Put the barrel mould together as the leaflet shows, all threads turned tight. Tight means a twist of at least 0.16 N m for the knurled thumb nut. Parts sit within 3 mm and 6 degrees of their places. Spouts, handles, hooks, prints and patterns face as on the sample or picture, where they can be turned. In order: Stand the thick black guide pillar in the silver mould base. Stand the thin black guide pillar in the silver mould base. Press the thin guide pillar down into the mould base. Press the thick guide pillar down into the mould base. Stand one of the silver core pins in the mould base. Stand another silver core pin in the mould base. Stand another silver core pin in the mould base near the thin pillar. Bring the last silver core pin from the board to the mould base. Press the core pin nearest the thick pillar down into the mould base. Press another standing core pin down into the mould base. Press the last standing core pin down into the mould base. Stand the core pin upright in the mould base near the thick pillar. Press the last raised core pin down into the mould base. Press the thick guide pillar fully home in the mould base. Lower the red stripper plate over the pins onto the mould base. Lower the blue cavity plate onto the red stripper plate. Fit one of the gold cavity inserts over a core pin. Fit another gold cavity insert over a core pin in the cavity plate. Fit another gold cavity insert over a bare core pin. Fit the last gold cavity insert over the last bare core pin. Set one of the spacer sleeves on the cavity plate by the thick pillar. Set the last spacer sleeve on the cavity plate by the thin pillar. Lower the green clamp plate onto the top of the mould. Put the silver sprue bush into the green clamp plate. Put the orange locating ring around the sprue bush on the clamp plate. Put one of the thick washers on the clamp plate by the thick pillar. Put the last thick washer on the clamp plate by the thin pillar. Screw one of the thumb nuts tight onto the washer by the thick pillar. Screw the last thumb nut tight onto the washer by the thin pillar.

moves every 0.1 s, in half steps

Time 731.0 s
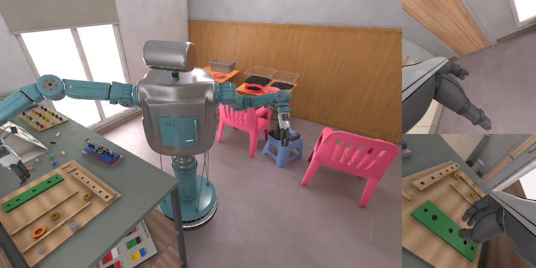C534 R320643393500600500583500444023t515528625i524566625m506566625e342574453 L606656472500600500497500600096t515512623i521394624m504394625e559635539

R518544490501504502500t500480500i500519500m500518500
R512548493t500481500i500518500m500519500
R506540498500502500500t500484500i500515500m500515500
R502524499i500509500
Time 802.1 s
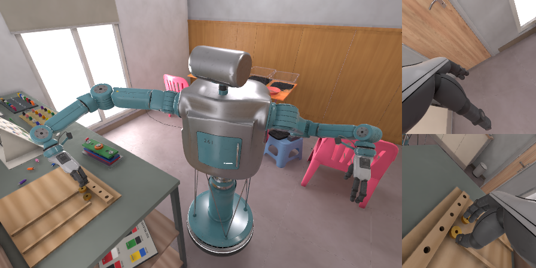C534 R374651393500600500583500444038t515520624i524573625m507573625e390588460 L647656385500600500531500595096t515512623i521394624m504394625e626636464

R498522494500530500500
R497516497500520500500
R499508498
hold
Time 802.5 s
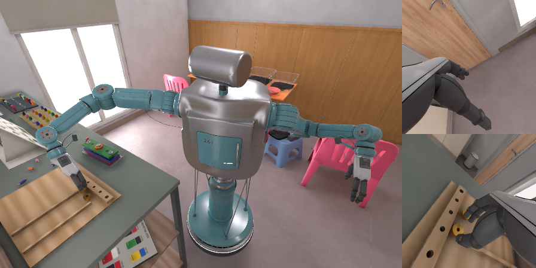C534 R373654392500600500573500432038t515520624i524573625m507573625e390589463 L647656385500600500531500595096t515512623i521394624m504394625e626636464

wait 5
R502500499
hold
hold
R498510501
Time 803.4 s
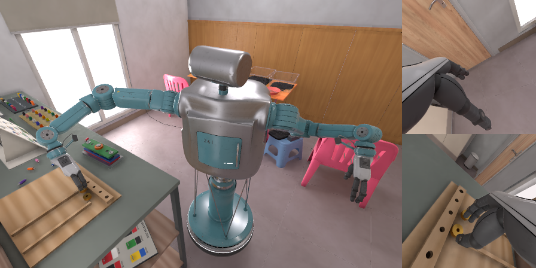C534 R373654392500600500573500432038t515520624i524573625m507573625e390589463 L647656385500600500531500595096t515512623i521394624m504394625e626636464

R500522503
R500528503
R498528501
R500524500
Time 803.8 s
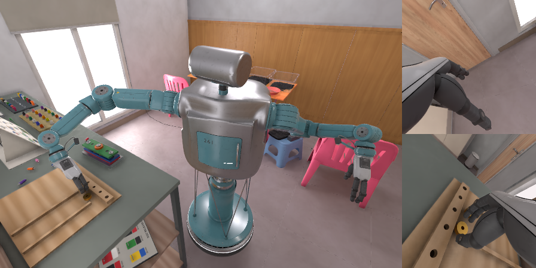C534 R373659392500600500573500432038t515520624i524573625m507573625e390590462 L647656385500600500531500595096t515512623i521394624m504394625e626636464

R500518500
R500510500
hold
hold
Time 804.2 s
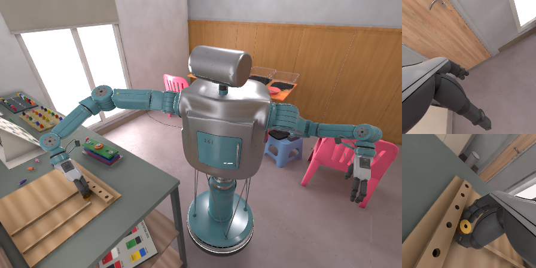C534 R373661392500600500573500432038t515520624i524573625m507573625e390590461 L647656385500600500531500595096t515512623i521394624m504394625e626636464

Rm500501501
Rt500505500i500496500m500497501
Ri500495500m500496500
Rm500495500
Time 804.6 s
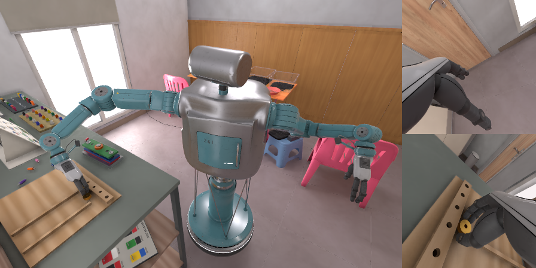C534 R373661392500600500573500432032t515523624i524571625m506571625e390590461 L647656385500600500531500595096t515512623i521394624m504394625e626636464

Rt500504500i500495500m500495500
Rt500503500i500495500m500495500
Rt500503500i500495500m500495500
Rt500498500i500495500m500500499
